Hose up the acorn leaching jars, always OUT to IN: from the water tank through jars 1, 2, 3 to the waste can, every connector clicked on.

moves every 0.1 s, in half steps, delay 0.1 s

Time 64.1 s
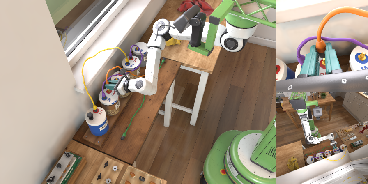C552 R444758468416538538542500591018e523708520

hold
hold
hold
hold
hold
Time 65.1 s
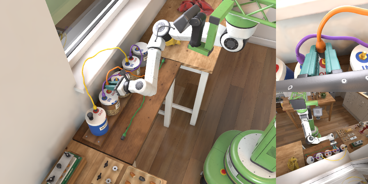C552 R444760468416537539542499591018e523710519

R501518498
R500516500
R500516500
R501518498
R503520500
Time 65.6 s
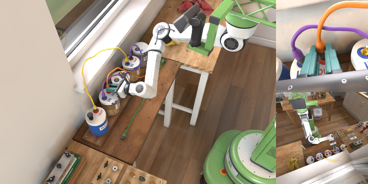C552 R444764468415536539542499591018e523713518

R503526500
R501528498500500497500
R501528498
R500532500
R502534501
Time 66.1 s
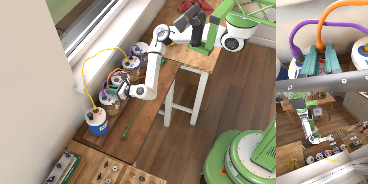C552 R444766468414533540542499591018e523715517

R502534501
hold
hold
hold
hold
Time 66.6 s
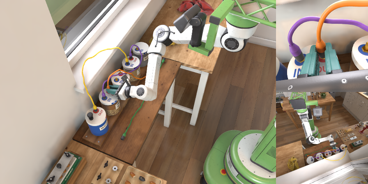C552 R444767468414533540542499591018e524715517

hold
R501512498
R501498498
R501496498
hold
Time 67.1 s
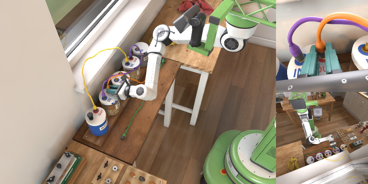C552 R444767468415535540542499591018e524715517

R501494498
hold
hold
hold
hold
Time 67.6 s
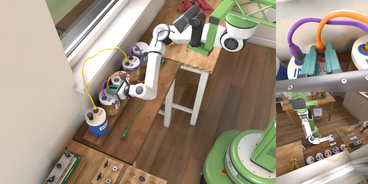C552 R444767468416537539542499591018e524714518

R500498500500500500500
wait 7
R500498500500500500510
hold
hold
hold
hold
hold
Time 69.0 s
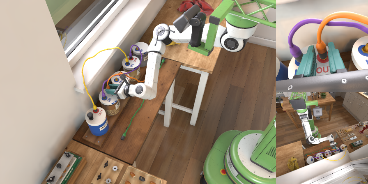C552 R444767468416537539542499591028e524714518

R504502498
R521492491
R543482484500500503500
R571478485500494503500
R597484488500484500500
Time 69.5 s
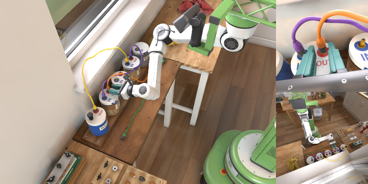C552 R450765466415536539541499591028e524714518

R607492502500472500500
R603502515500462500500
R593510527500454500500e570478599
R583512532500450500500e603494614
R575514535501450498500e624500614
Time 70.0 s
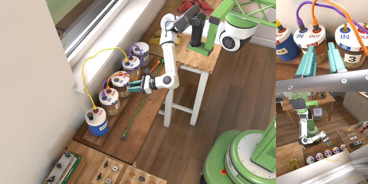C552 R476764468407536510511499599028e535711536

R567514536501452498500e629486605
R559514535502452494500e609454582
R554516536503454490500e583424563
R547518535507456482500e563410546
R542518534510456477500e549406532
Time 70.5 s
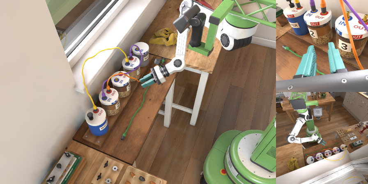C552 R492768477413541473470498595028e563703560

R541518535512456476500
R538520538516458475500
R539520544519460474500
R538518548522462474500
R540520558528466474500
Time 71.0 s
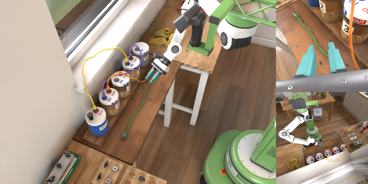C552 R503772487439563452436497577028e576684566

R540522564531468473500
R538522572533474473500
R537524579539480473500e464422474
R534522584542486473500
R528522590541494474500e443426456
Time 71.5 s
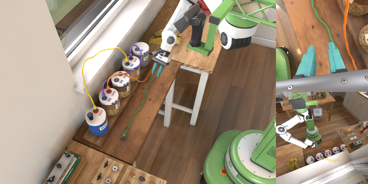C552 R513779505468587464419495558028e576669564

R526522593542500475500e443442456
R522522595543504474500e447464463
R516520598545508472500e457486474
R512520600546508474500e468512488
R508522599546504474500e474534499
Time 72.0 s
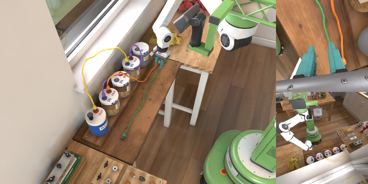C552 R520784530491600500419493558028e564656555

R505526596545500475500e475552505
R501534591541496477500e482568511
R501540582534494482500e490580515
R502544559523496488500e501576517
R503540534512498495500e508564515
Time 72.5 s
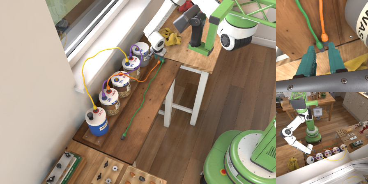C552 R521792554510593534416490553028e560671557

R501526514e508540509
R500510503
hold
hold
R496512499498502499500e503516503
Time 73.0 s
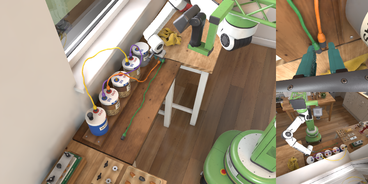C552 R521797557511592538415489552028e561679559

R493524499e502538504
R493534499e508548506
R493534499e512550508
R495534496e513552506
R496524499e510540503
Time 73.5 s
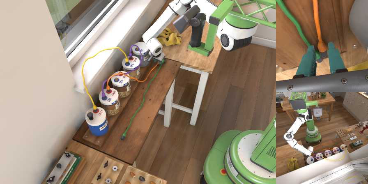C552 R519804557512592537416490553028e562689561

R500520500e510528503
R502512504e510520503
R505506507e516516506
R507504511e522516508
R508500515e518506507
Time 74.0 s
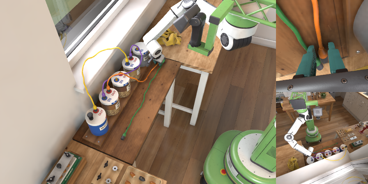C552 R520808558512592537416490553028e566696562

R511500518
R510498516
R508500512
hold
hold
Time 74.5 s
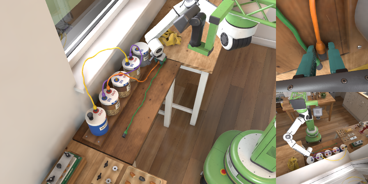C552 R522808561512592537416490553028e569697563

R502500501500502500472
hold
hold
hold
hold
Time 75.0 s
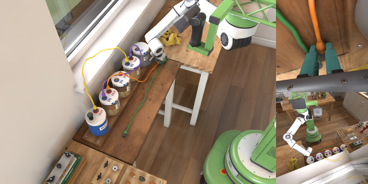C552 R522808562513592537416490554018e570697563

hold
hold
hold
hold
hold
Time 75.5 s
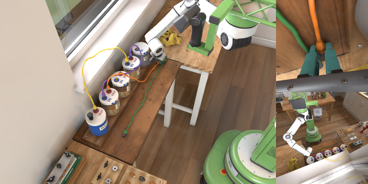C552 R522808562513592537416490554018e569697563

hold
hold
R505474497499498502500
R509448492496498502500
R512424486485494508500
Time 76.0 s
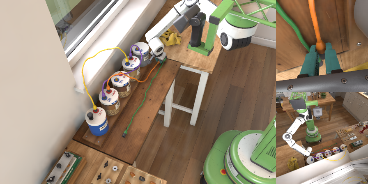C552 R523805561512592536416490553018e570695564

R511412478473488513500
R509410471463482516500
R500416466459478517500
R493422462456476518500
R491424458454474516500
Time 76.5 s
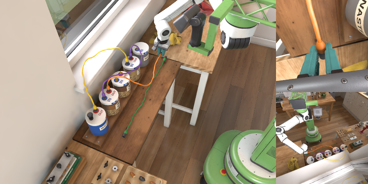C552 R524783554496599510410492544018e590680569

R485428453454474514500
R478430449454474514500
R471430441453478512500
R467430437451486511500
R460434436450500512500
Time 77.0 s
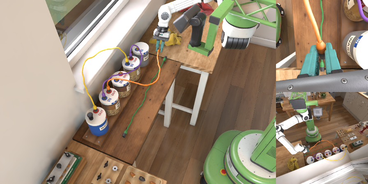C552 R519764541486594467404495526018e605685570

R452440436450514512500
R447448439453524512500
R444454442457528513500
R443460446460532516500
R444466449462536517500
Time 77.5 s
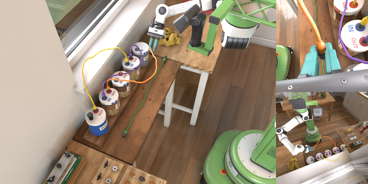C552 R505750525467570437410497543018e607700569

R442472453465538520500
R441476458469540521500
R443478462473542519500
R445482466476542519500
R448488469483542517500
